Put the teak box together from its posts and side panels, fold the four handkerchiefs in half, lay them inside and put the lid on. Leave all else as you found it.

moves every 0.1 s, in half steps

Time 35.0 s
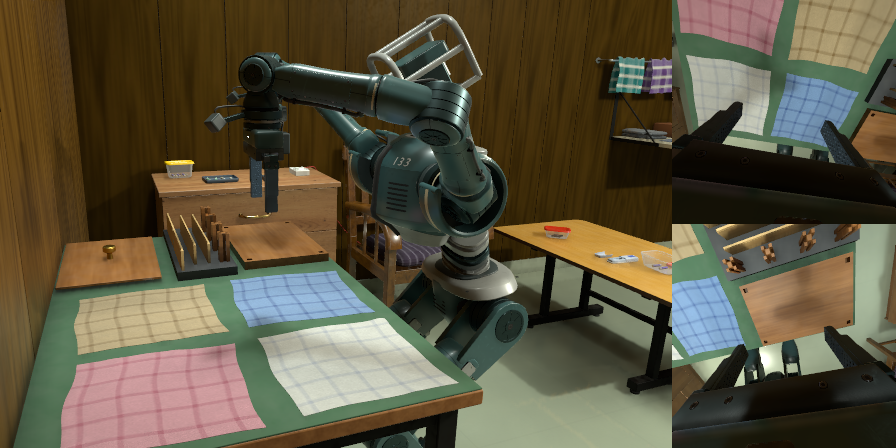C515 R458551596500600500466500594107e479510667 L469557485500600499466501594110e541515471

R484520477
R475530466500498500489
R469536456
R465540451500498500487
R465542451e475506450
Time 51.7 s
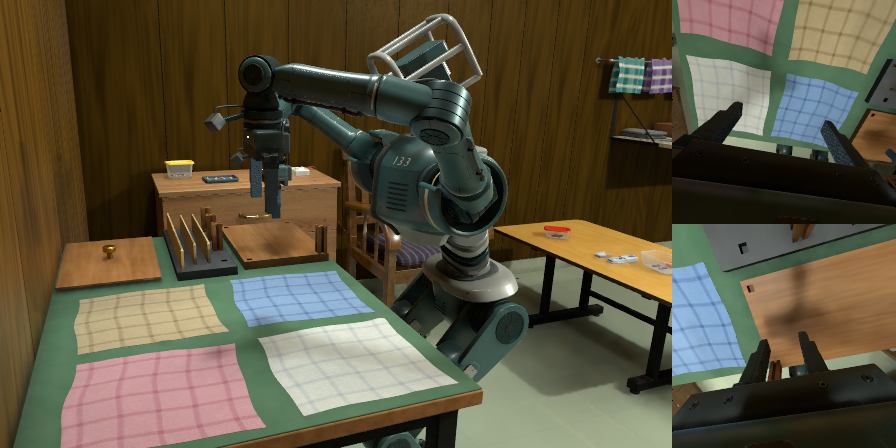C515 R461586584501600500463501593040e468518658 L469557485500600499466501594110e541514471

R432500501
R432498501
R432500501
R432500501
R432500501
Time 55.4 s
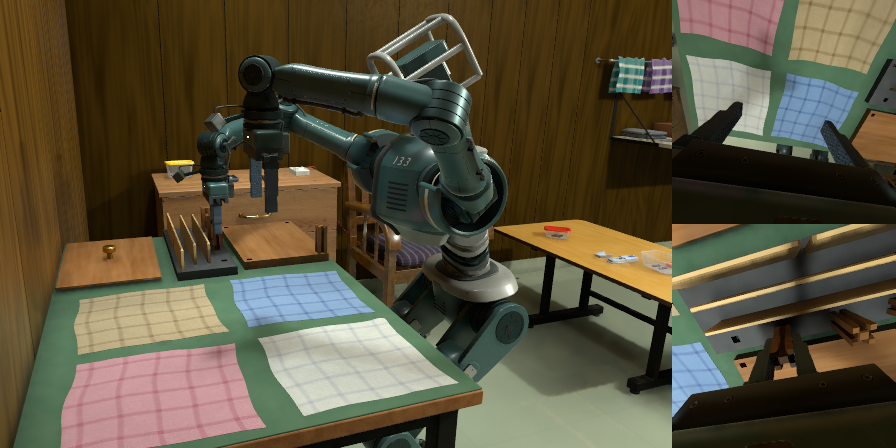C515 R427596583500600500464500593024e461528649 L469557485500600499466501594110e541514471

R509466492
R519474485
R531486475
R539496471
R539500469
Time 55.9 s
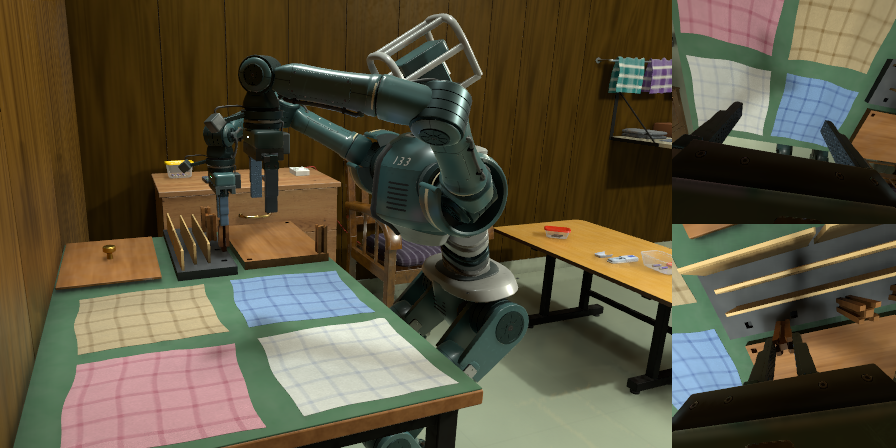C515 R433590579500600500463500593024e462525647 L469557485500600500466501594110e541514471

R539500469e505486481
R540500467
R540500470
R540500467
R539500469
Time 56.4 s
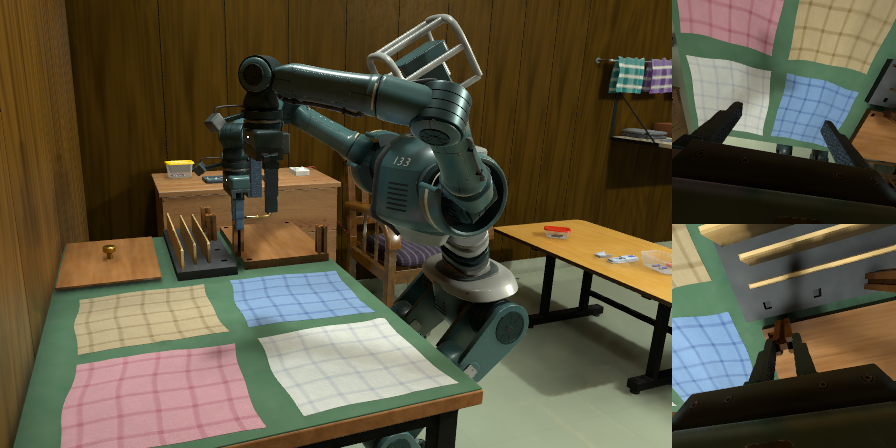C515 R444590570500600500464500593023e463522642 L469557485500600499466501594110e541515471

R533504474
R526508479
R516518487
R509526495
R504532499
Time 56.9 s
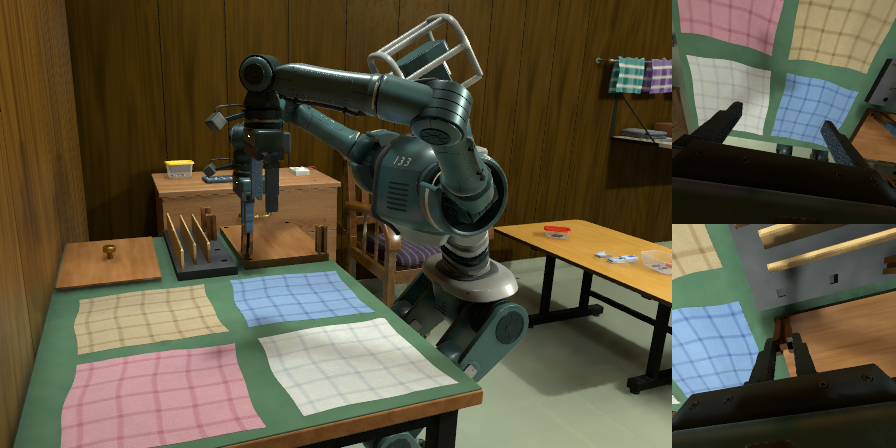C515 R450591566498600501464499593023e463521638 L469556486500600499466501594110e541514471

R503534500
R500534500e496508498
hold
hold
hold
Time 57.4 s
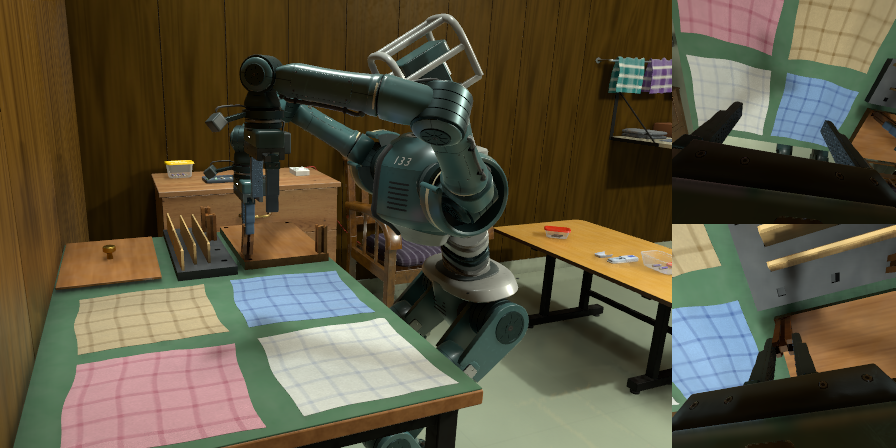C515 R450592566499600501464499593023e463521638 L469557486500600499466501594110e541515471

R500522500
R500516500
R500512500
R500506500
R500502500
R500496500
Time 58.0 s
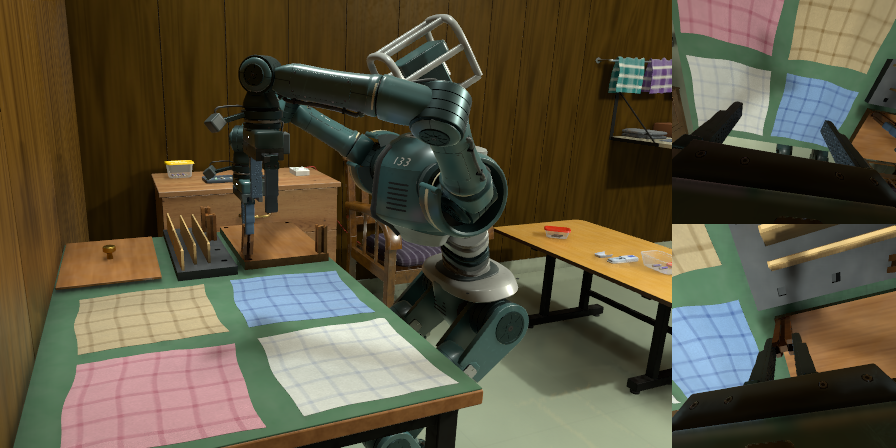C515 R450592566500600501464499593023e463521638 L469557485500600499466501594110e541515471

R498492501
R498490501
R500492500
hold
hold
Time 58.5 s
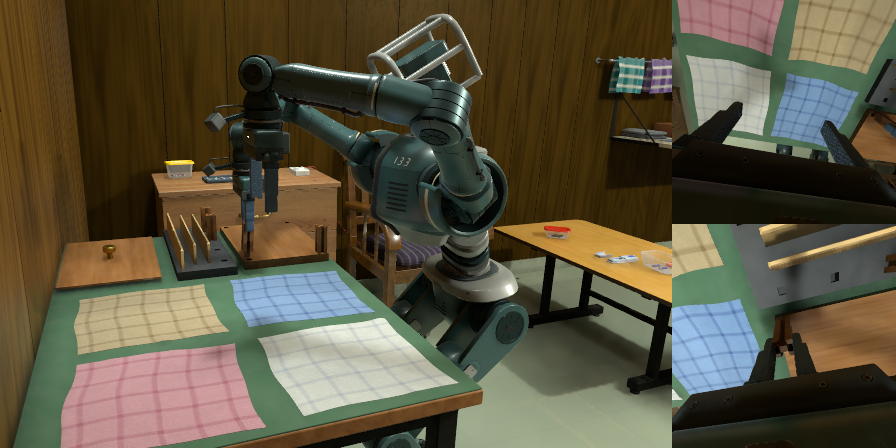C515 R450590566500600500463500593023e463520638 L469557485500600499466501594110e541514471

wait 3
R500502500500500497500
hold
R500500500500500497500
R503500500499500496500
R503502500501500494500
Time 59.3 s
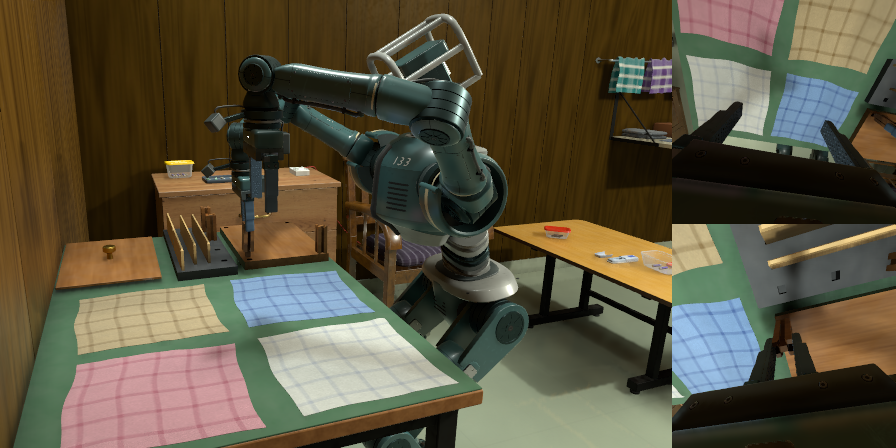C515 R450590566503600500463501593023e463521638 L469557485500600500466501594110e541514471

hold
R500502500500502497500
R500506500
R500510500
R500512500
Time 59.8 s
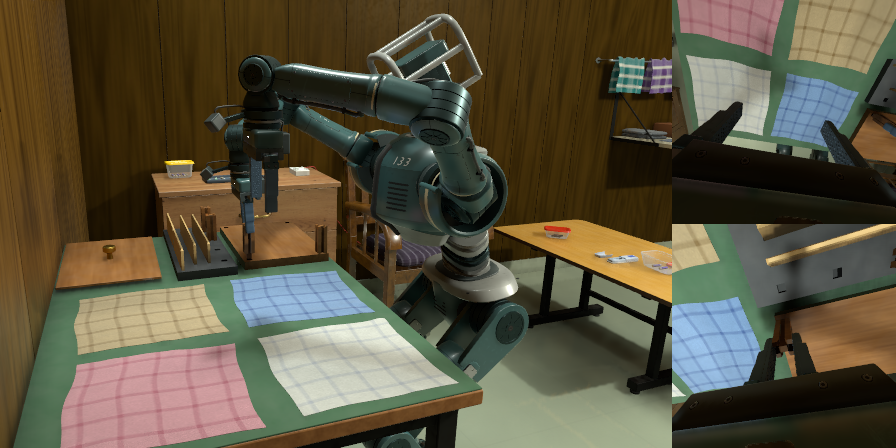C515 R450591566505600500464502593023e462522638 L469557485500600499466501594110e541514471

R500510500
R500510500
R500512500
R500514500
R500512500
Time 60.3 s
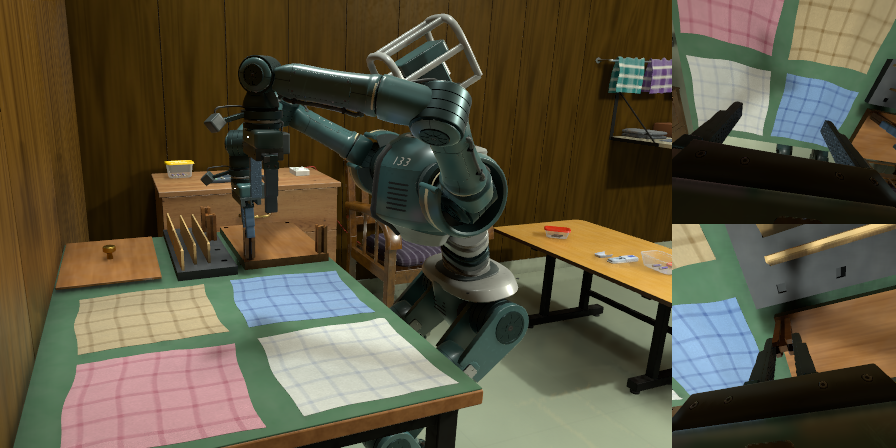C515 R450594566506600500464502593023e462523638 L469557485500600500466501594110e541515471

R498510501
R498508501
R500508500
hold
R500500500
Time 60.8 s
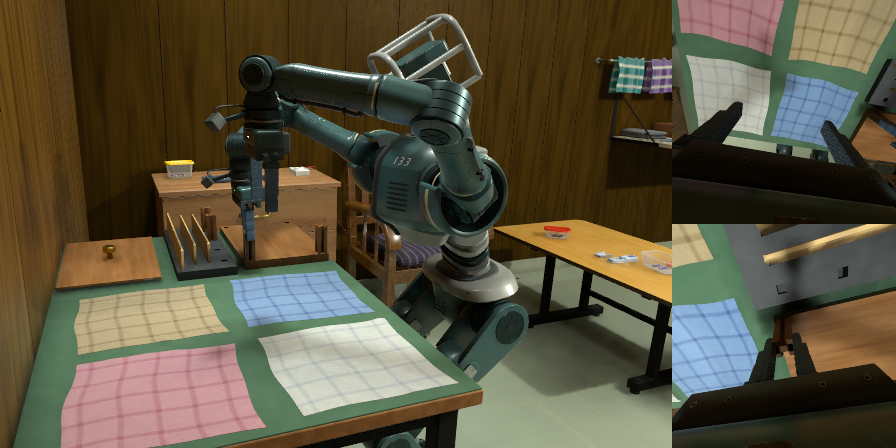C515 R450596566505600500464502593023e461524638 L469557485500600499466501594110e541514471

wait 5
R500502500
R500504500
R500506500
R500508500
hold
hold
R500504500500500500517
R500502500
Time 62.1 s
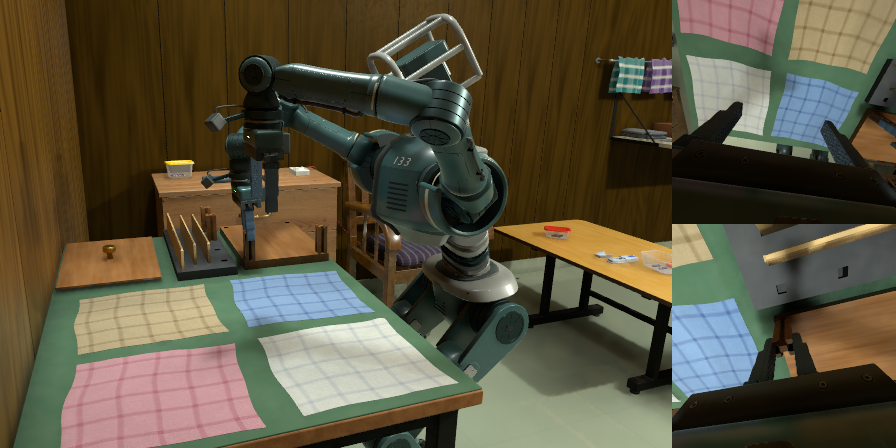C515 R450596566505600500464501593024e461524638 L469557485500600499466501594110e541515471

R500498500
hold
hold
hold
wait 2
R500496500
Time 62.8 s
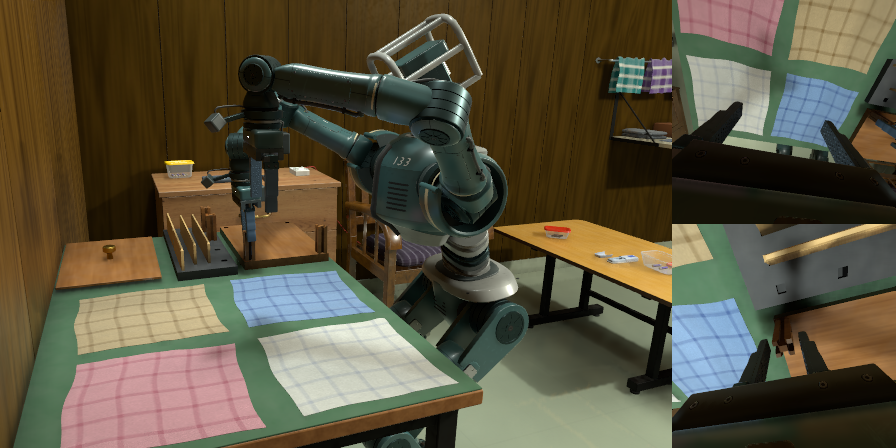C515 R450595566505600500464502593040e461524638 L469557485500600499466501594110e541514471

R499490498
R499480498
R500470500
R500462503
R495458507
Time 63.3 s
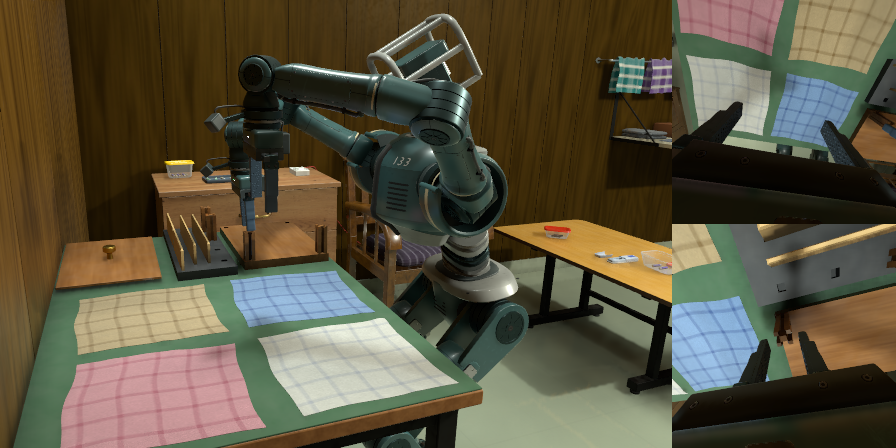C515 R450588566505600500464501593040e462522639 L469557485500600499466501594110e541514471

R484468518
R471484534
R462496546501498502500e504500533
R459500551
R461500550500500503500
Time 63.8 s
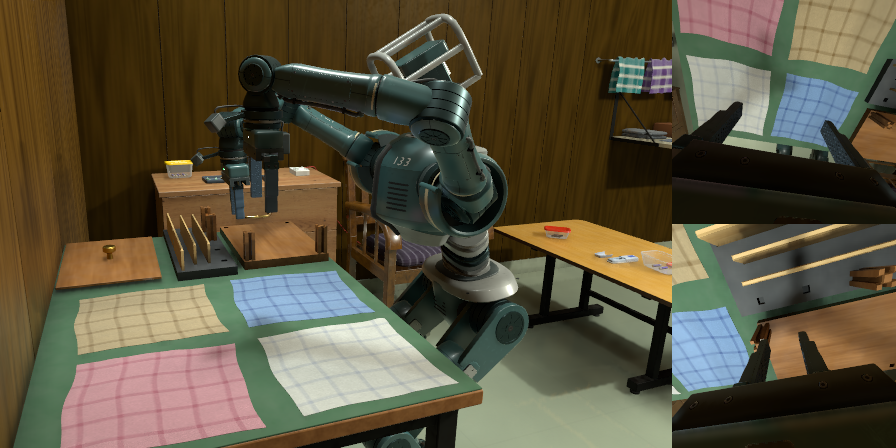C515 R442584575505600501464501593040e463522646 L469557485500600500466501594110e541515471

R461500550500500503500
R459500551
R458500550500500503500
R459502548e504506527
R461500550501500502500e506504526
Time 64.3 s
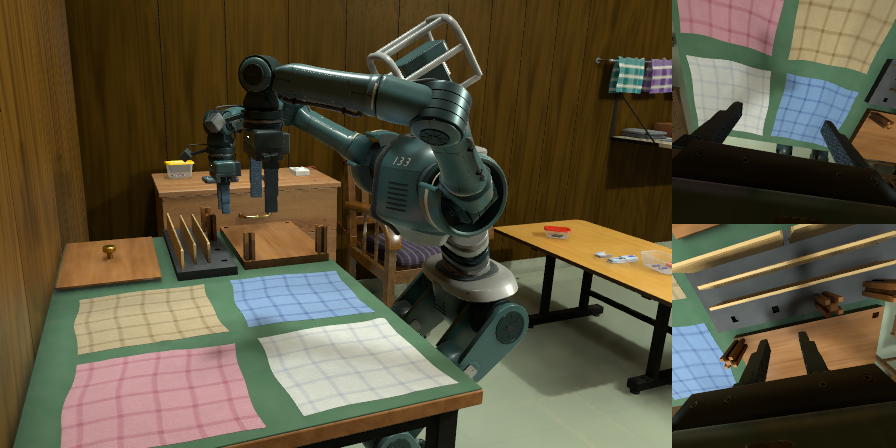C515 R430585590502600500463501593040e464525656 L469557485500600500466501594110e541515471

R459500551501500502500e505506525
R458500550500500503500
R459502548500500503500
R464506545
R474524531501500502500
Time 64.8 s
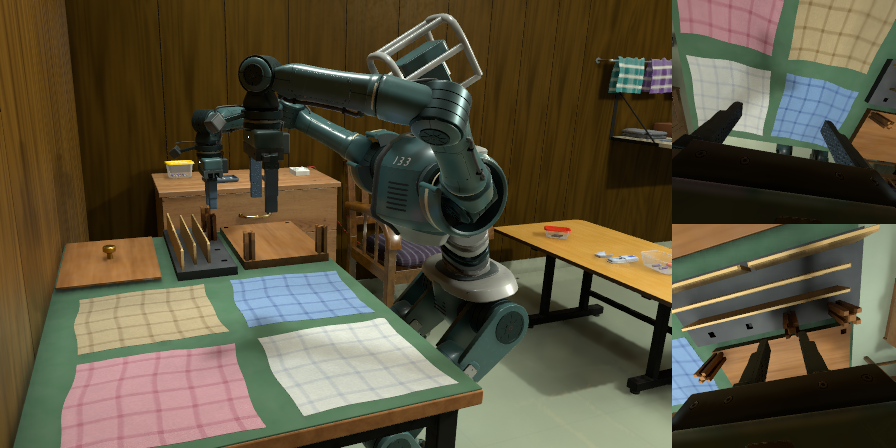C515 R419585602501600500463500593040e465528662 L469557485500600500466501594110e541514471

R487542519
R495552507
R498552501
R502546499
R500534500501500502497
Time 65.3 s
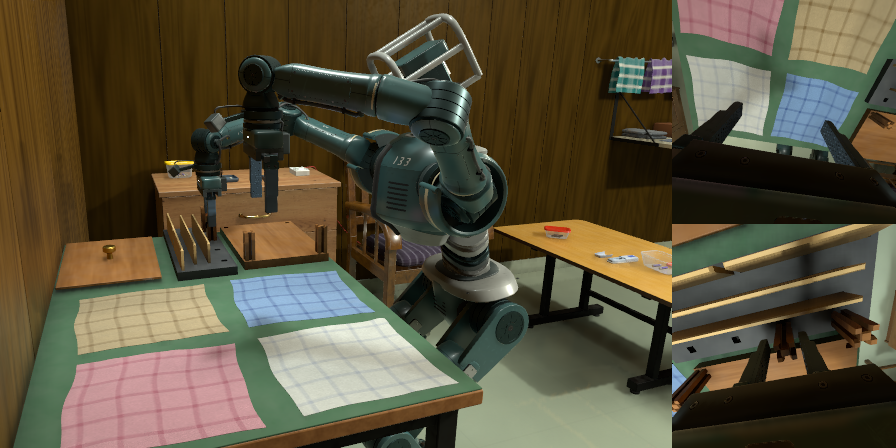C515 R418597604500600500463500593040e463533663 L469557485500600500466501594110e541514471

R500522500e499502498
R501514502e502496499
hold
hold
hold
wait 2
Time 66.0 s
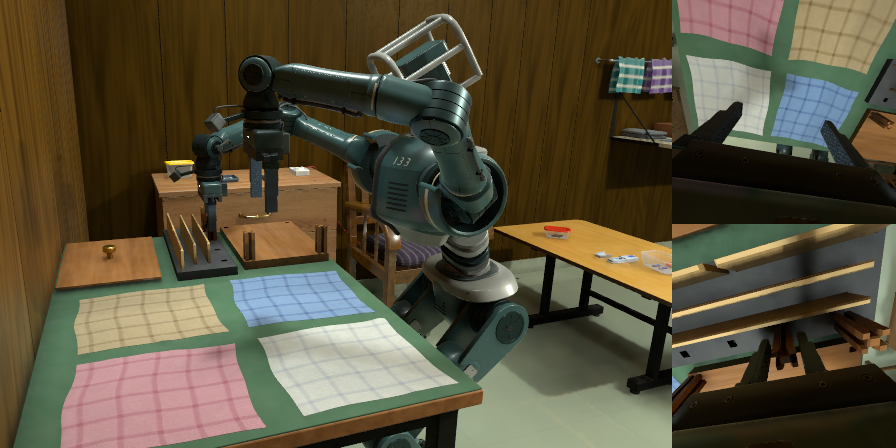C515 R418601604500600501463499593037e463533663 L469557485500600500466501594110e541515471

R499500498499500498490
hold
hold
hold
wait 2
R498500501498500501473
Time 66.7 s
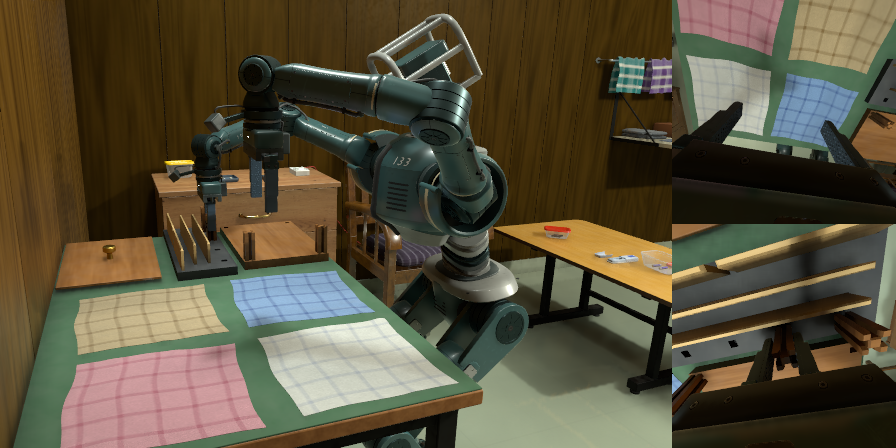C515 R418601604500600500463500593027e463533663 L469557485500600499466501594110e541515471

hold
hold
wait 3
R500498500
R500494500
R500488500
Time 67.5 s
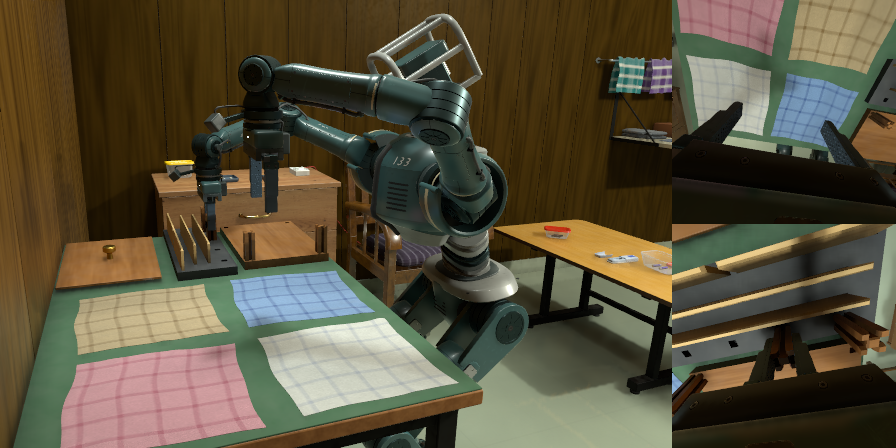C515 R418600604500600499463501593023e463533664 L469557485500600499466501594110e541515471

R500488500
R500488500
R500490500
R500490500
R500490500
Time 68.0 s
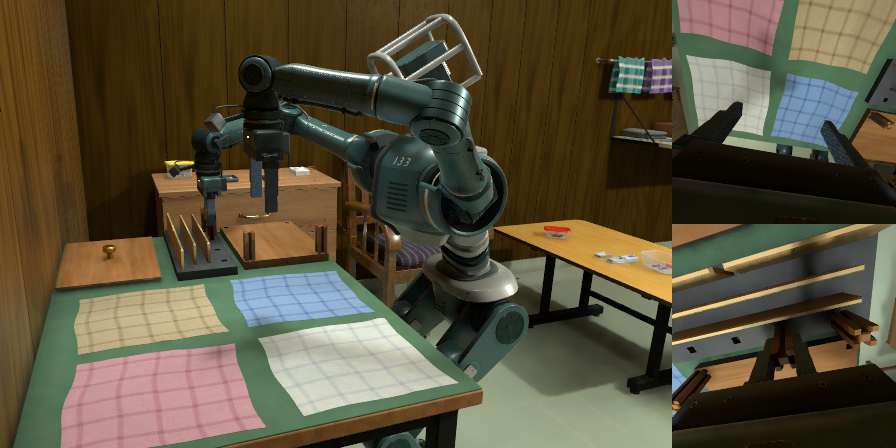C515 R418597604500600499463501593023e463532664 L469557485500600499466501594110e541515471

R500488500
R500488500
R500490500
hold
hold
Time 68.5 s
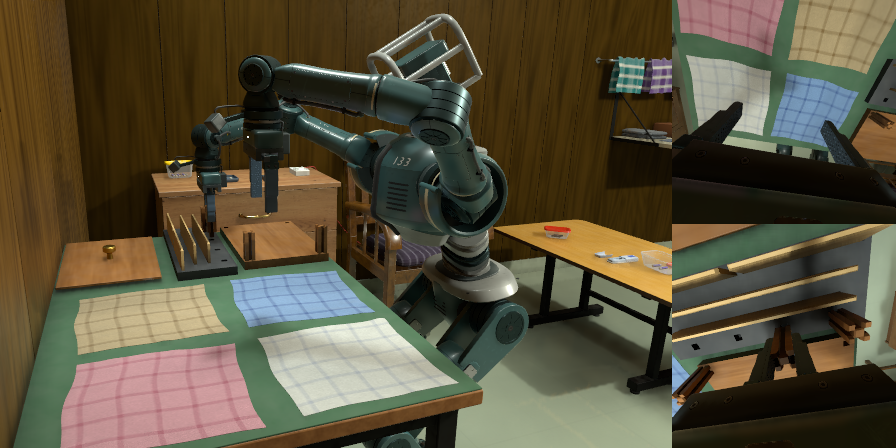C515 R418595604500600499463501593023e464531664 L469557485500600499466501594110e541515471

hold
R503498503
R507494505
R512486511
R515482516502500499500
R525478524
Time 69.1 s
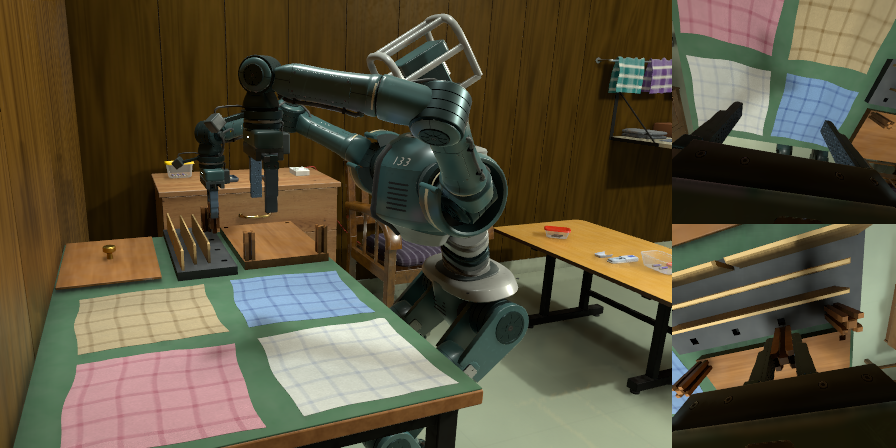C515 R420593606500600499463500593023e465531666 L469557485500600500466501594110e541515471

R531478532
R537486539
R542494543
R547498545
R547500545
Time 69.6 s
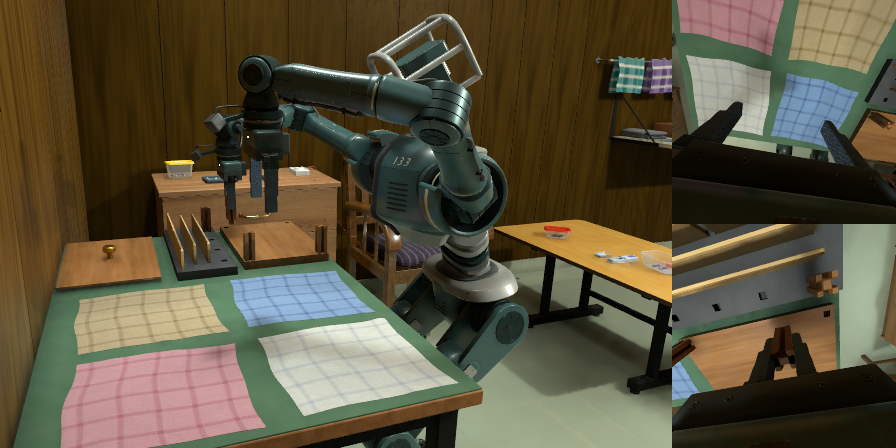C515 R431589617500600500463500593023e472532679 L469557485500600500466500594110e541515471

R545500546
R545500546
R545498546
R546498548
R545498546
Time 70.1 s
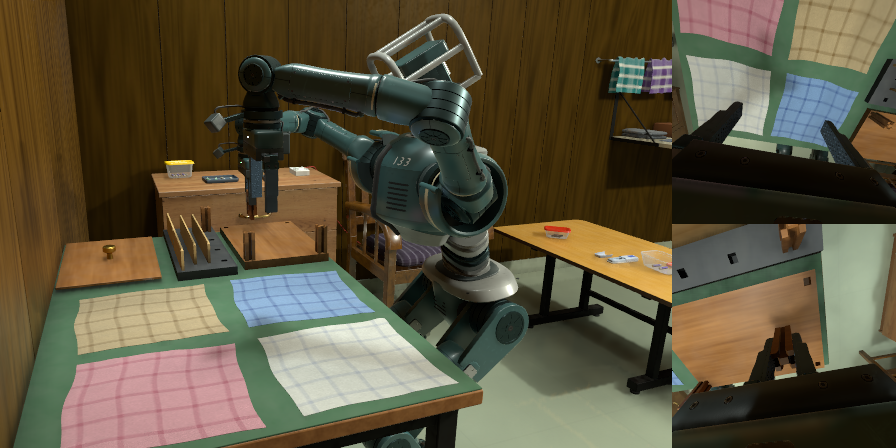C515 R442589628500600500463500593023e483539693 L469557485500600500466500594110e541515471

R545500546
R547500545
R547498545500500497500
R545498546
R545502546
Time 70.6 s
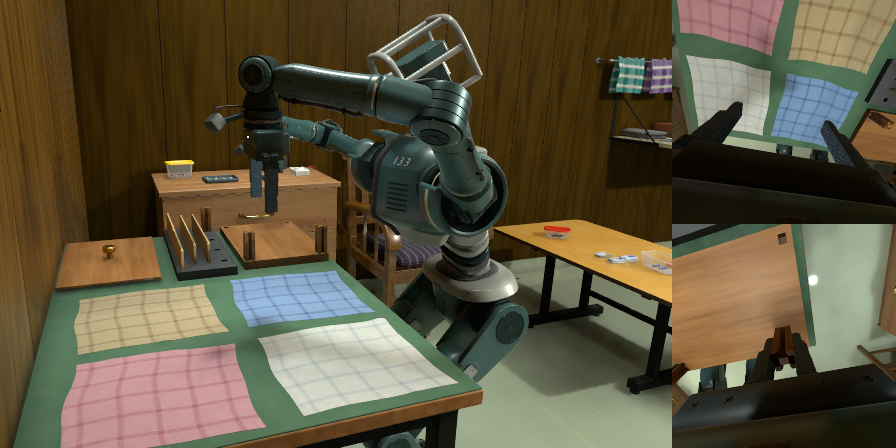C515 R455588642500600500463500593023e494551704 L469557485500600500466500594110e541515471

R541510541
R535518534
R527520527
R519518520
R513514513
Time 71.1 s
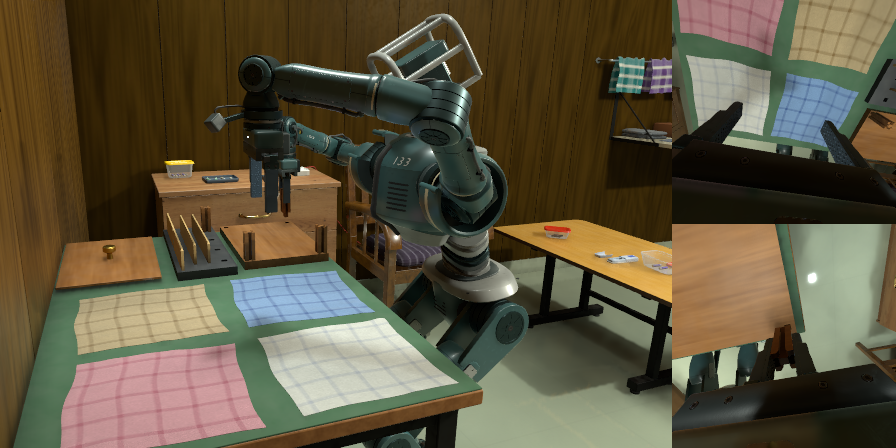C515 R463592651500600500463500593023e504563709 L469557485500600500466500594110e541515471

R506510508
hold
hold
hold
R500500500
R501502502
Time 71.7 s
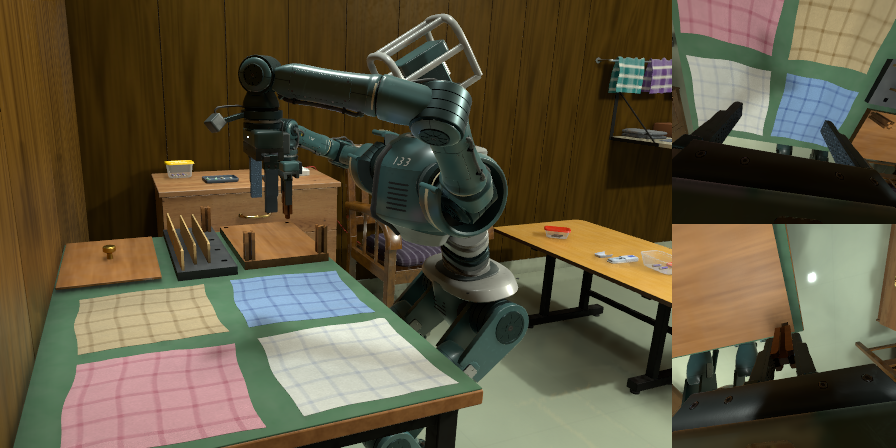C515 R465594652500600500463500593023e506564709 L469557485500600499466501594110e541515471

R500506503498500501500
R499508506
R498510504500500503500
R500512503
R498512501
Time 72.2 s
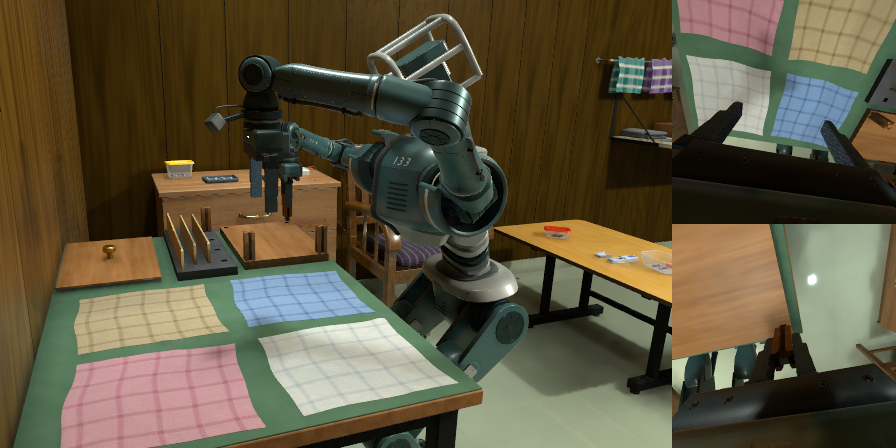C515 R464596653499600500463500593023e508567710 L469557485500600500466501594110e541515471

R498510501
R500510500
R500512500
R500500500500500500500
R500496503
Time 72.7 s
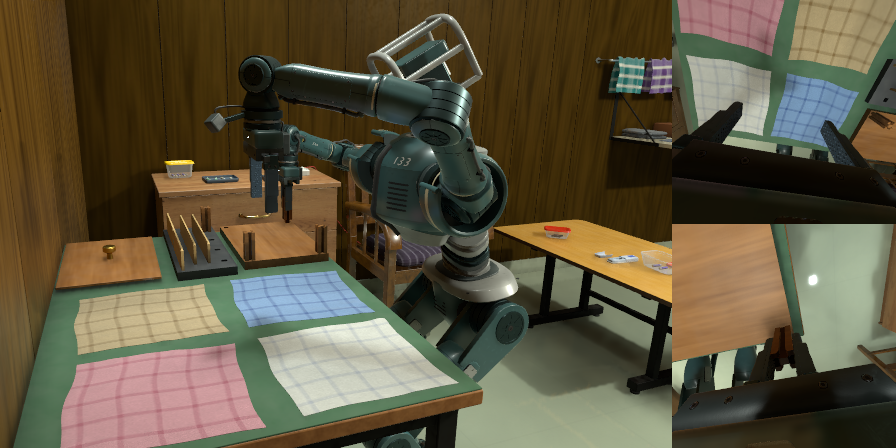C515 R464598653499600499463501593023e508567710 L469557485500600499466501594110e541515471

hold
hold
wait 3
R500502500502500499500
hold
R500504500
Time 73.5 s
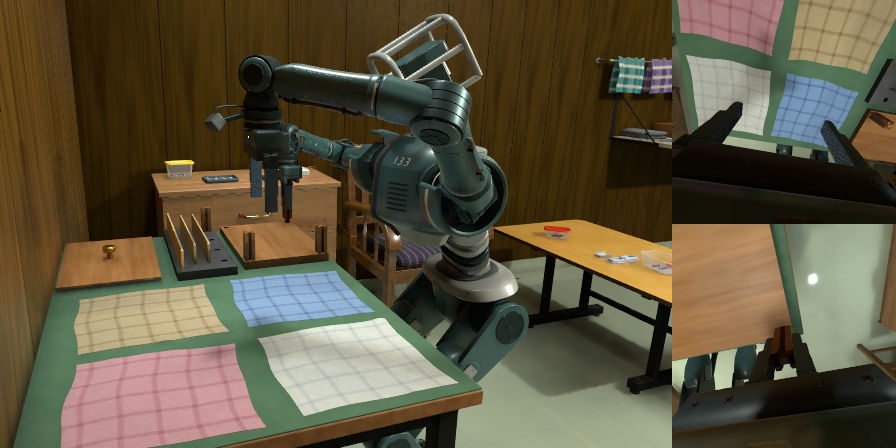C515 R464597653500600500463500593023e508566710 L469557485500600500466501594110e541514471

R500508500
R500510500
R500500500500500500500
hold
hold
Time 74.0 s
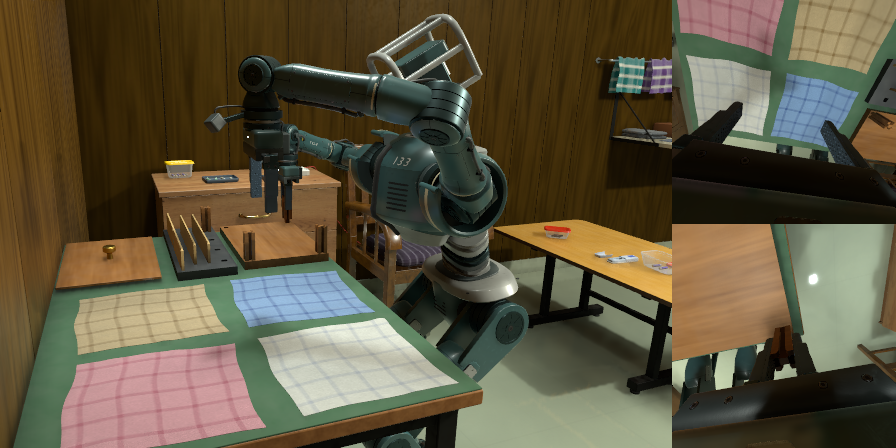C515 R464598653499600499463501593023e508567710 L469557485500600499466501594110e541515471

hold
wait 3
R500502500502500499500
R500504500
R500508503
hold
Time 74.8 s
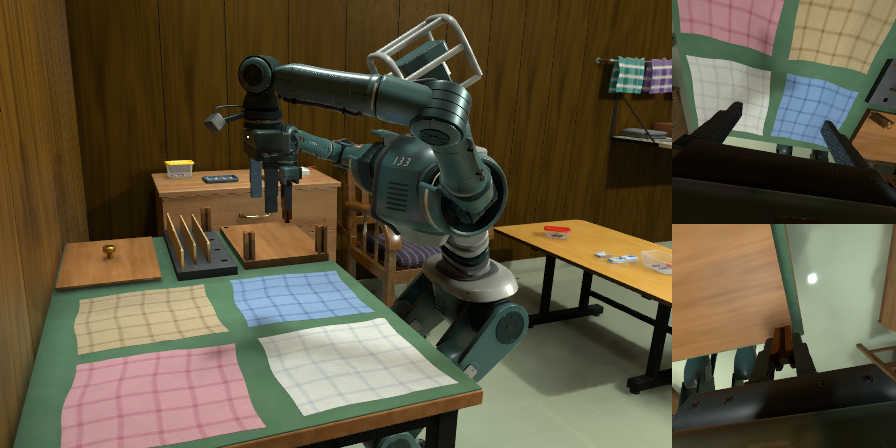C515 R464598652500600500463500593023e508566710 L469557485500600500466501594110e541515471

hold
R501502502
R501504502
R501506502
hold
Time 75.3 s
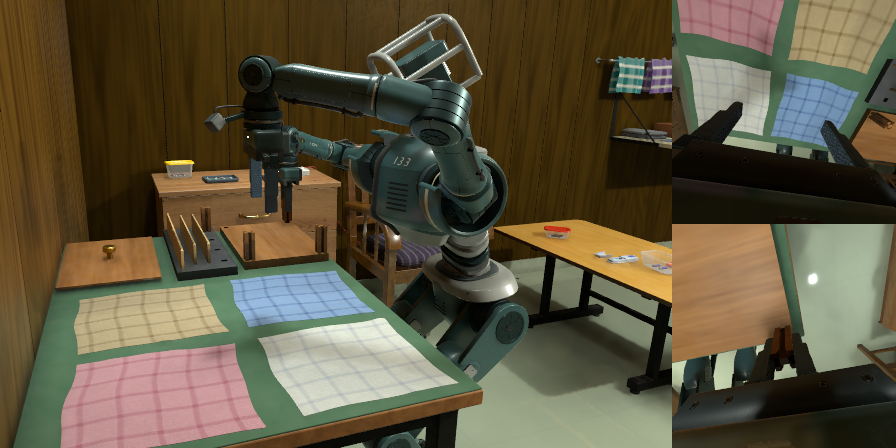C515 R464599652500600499463500593023e508567710 L469557485500600500466501594110e541515471

hold
R500504503
hold
R501504502
R501504502
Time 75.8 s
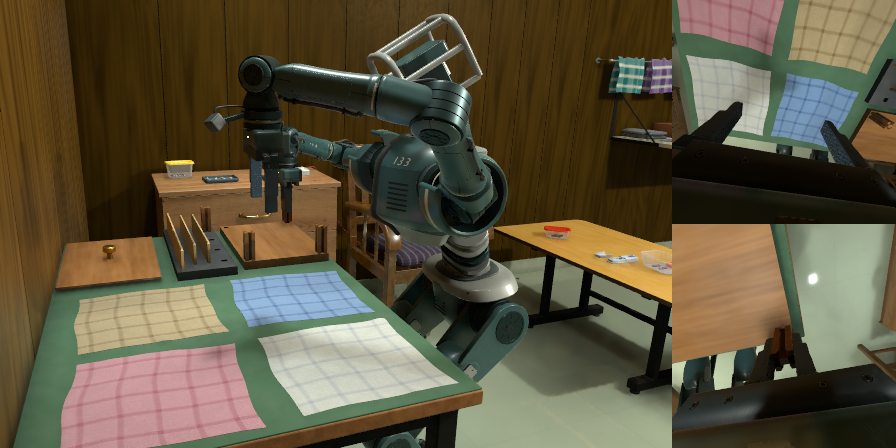C515 R464600652500600499463501593023e508567710 L469557485500600500466501594110e541515471

R501504502
R500504503
hold
R500504503
R501504502
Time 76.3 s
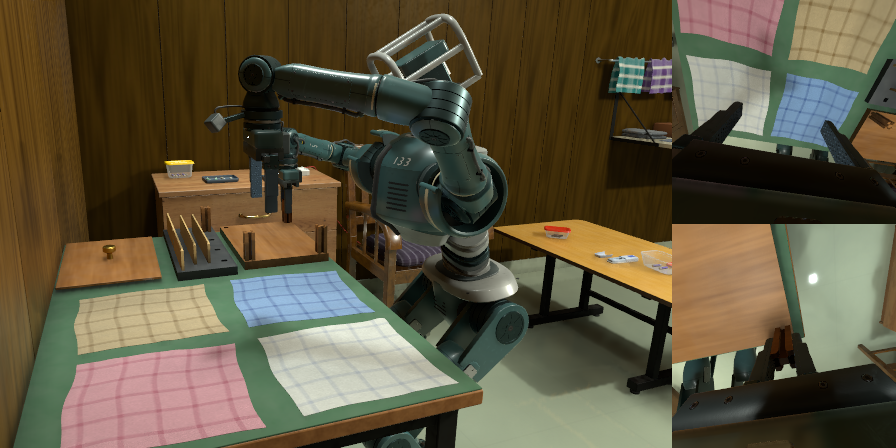C515 R464600652500600499463501593023e509567710 L469557485500600500466501594110e541515471

R501504502
R501504502
hold
R500504503
R500504503
R500506503
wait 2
R501506502
hold
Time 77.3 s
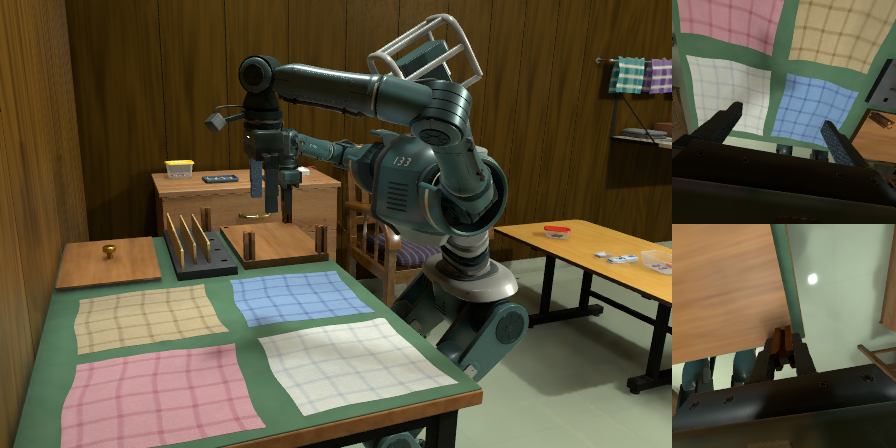C515 R464601652499600500463500593023e509567710 L469557485500600500466500594110e541515471

R500506500
hold
R500506500500502500500
R500506503
hold
R501506502
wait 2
R500506500
hold
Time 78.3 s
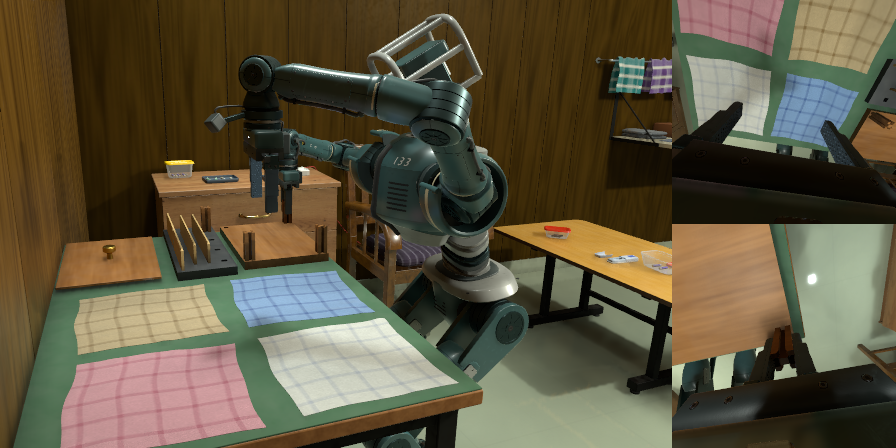C515 R464601652499600500464500593023e509567710 L469557485500600500466500594110e541515471

R497506500
hold
R497506503
hold
R497506505
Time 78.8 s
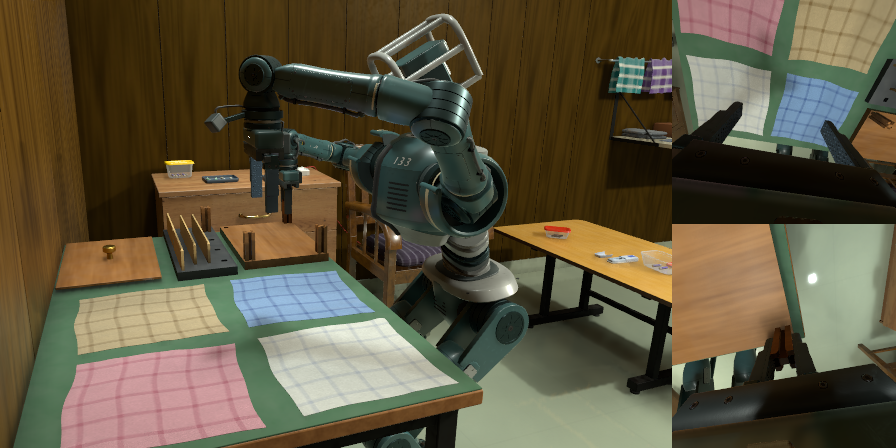C515 R464601652500600500464500593023e509567710 L469557485500600500466500594110e541515471

hold
R499506506
hold
R501506507
hold
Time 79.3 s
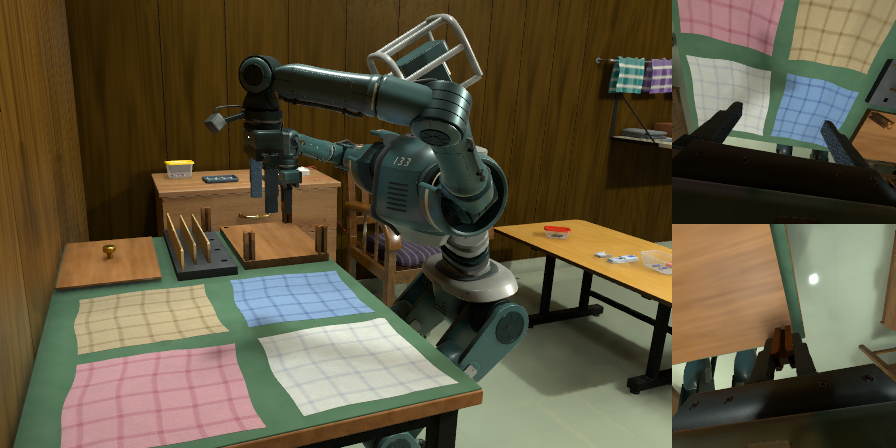C515 R464601653499600499464501593023e509567710 L469557485500600500466500594110e541515471

R504506505
hold
R504508502
hold
R504506502
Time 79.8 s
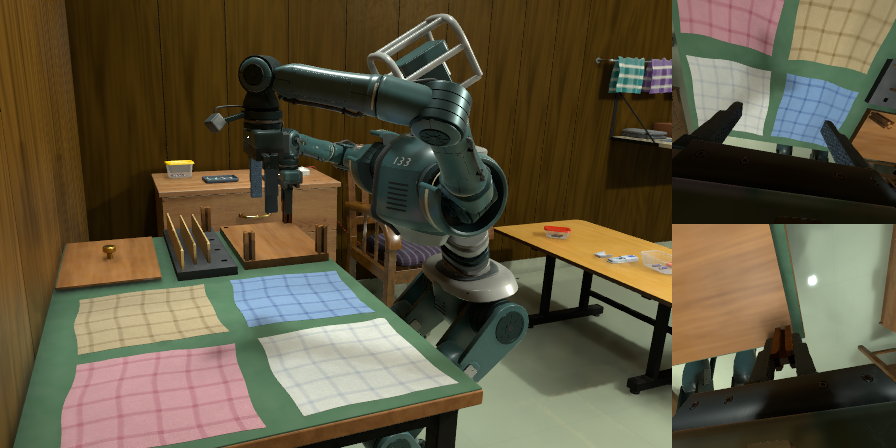C515 R464601652498600499464500593023e509567710 L469557485500600500466500594110e541514471

R504506499
R502508499
hold
R500506497
hold
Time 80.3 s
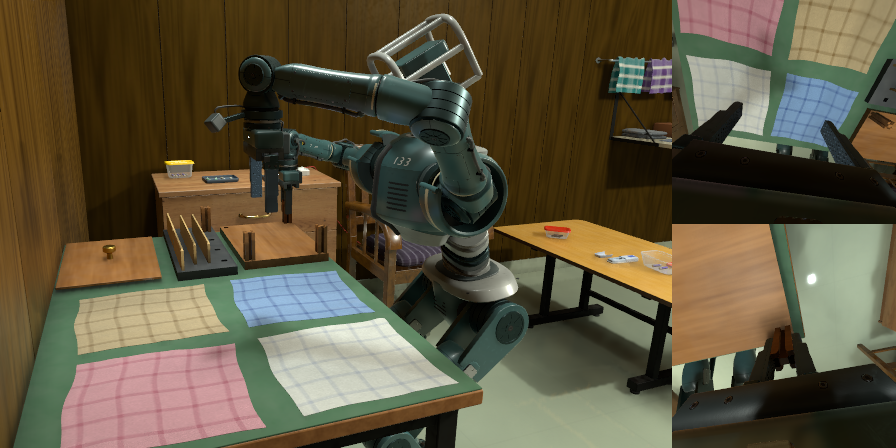C515 R464601652499600500464499593023e509566710 L469557485500600499466501594110e541515471

R499506498
R496506498
R496506501
R496506501
R494506502
R495506504
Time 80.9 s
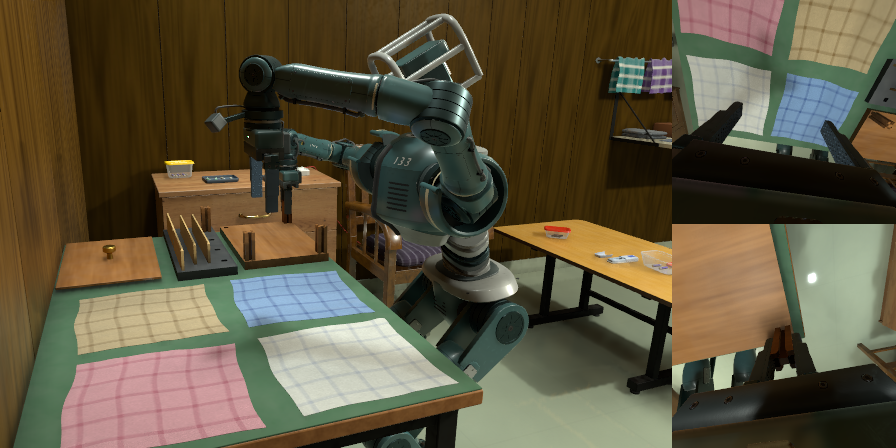C515 R464601652500600500464500593023e508566710 L469557485500600500466500594110e541515471

R495506507
hold
R498506507
R499506508
hold
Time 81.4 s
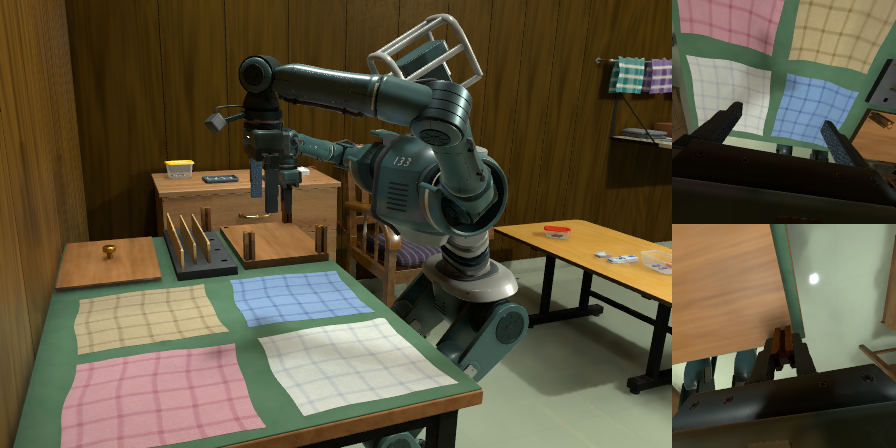C515 R464601653500600499464501593023e509567710 L469557485500600500466500594110e541515471

R501506507
R503506507
R504506505
R503506503504500499500
R503506500503498497500
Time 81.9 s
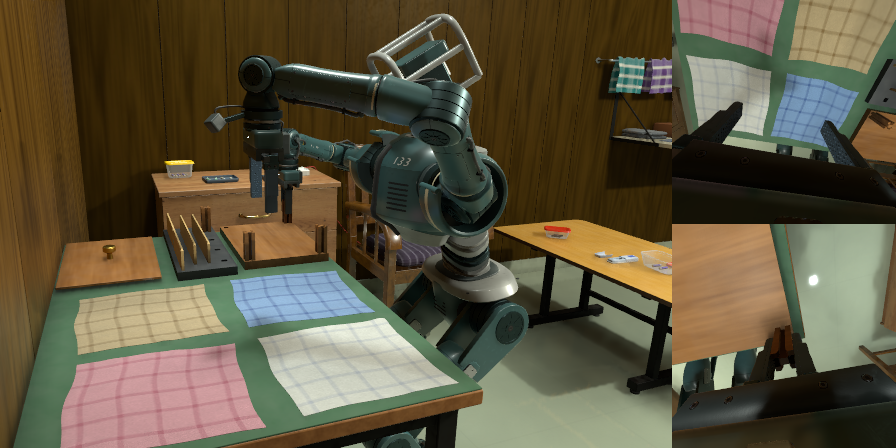C515 R464601653499600499464501593023e510567710 L469557485500600500466500594110e541515471

R502508499
R500506497502498499500
R499506496
hold
hold
